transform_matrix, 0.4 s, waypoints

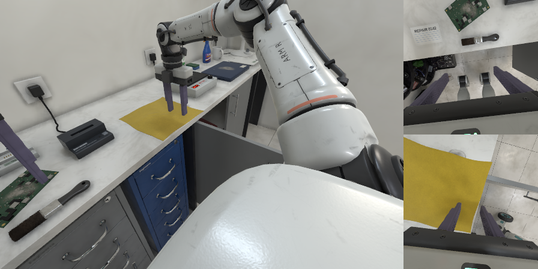R 521 -513 863, -1 0 -100, -100 -8 1, 54. L 441 -7 974, 0 0 -100, 0 -100 0, 128. Camera 118 -72 1198, 43 -66 -61, -84 -55 0
right matrix: 0.079 -0.997 -0.009 0.521 -0.997 -0.079 0.004 -0.513 -0.005 0.008 -1.000 0.863; gripper: 0.054
left matrix: 1.000 0.002 0.002 0.441 0.002 -1.000 -0.001 -0.007 0.002 0.001 -1.000 0.974; gripper: 0.128

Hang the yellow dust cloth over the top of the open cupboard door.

right matrix: -0.004 -1.000 0.003 0.536 -1.000 0.004 -0.001 -0.521 0.001 -0.003 -1.000 0.856; gripper: 0.051
left matrix: 1.000 0.002 0.000 0.441 0.002 -1.000 -0.001 -0.007 0.000 0.001 -1.000 0.974
